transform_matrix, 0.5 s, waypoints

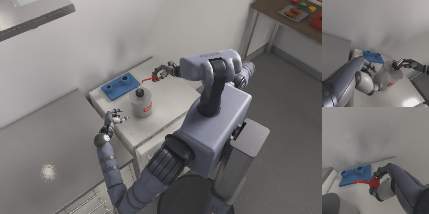R 542 -306 132, 48 59 -65, 78 -63 0, 27, tips 16 27 124, 23 68 125, 4 70 125, -10 43 56, -22 41 51. L 495 25 166, -19 -88 -44, -98 22 -2, 22, tips 15 -21 124, 15 -73 125, 6 -44 74, -10 -41 66, -21 -39 60. Base. Camera -149 509 1220, 39 -48 -79, -80 -60 -3
right matrix: 0.407 0.776 0.482 0.542 0.503 -0.631 0.590 -0.306 0.762 0.003 -0.647 0.132; gripper: 0.027; thumb: 0.016 0.027 0.124; index: 0.023 0.068 0.125; middle: 0.004 0.070 0.125; ring: -0.010 0.043 0.056; little: -0.022 0.041 0.051
left matrix: -0.111 -0.976 -0.187 0.495 -0.424 0.217 -0.879 0.025 0.899 -0.019 -0.438 0.166; gripper: 0.022; thumb: 0.015 -0.021 0.124; index: 0.015 -0.073 0.125; middle: 0.006 -0.044 0.074; ring: -0.010 -0.041 0.066; little: -0.021 -0.039 0.060
base: 0.000 0.000 0.000

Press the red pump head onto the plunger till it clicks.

right matrix: 0.310 0.876 0.371 0.535 0.564 -0.483 0.670 -0.212 0.766 0.001 -0.643 0.206; gripper: 0.012; thumb: 0.019 0.068 0.104; index: 0.021 0.046 0.117; middle: 0.005 0.048 0.116; ring: -0.010 0.043 0.055; little: -0.021 0.041 0.051
left matrix: -0.112 -0.976 -0.187 0.495 -0.424 0.217 -0.879 0.024 0.899 -0.019 -0.438 0.166; thumb: 0.015 -0.022 0.124; index: 0.015 -0.072 0.125
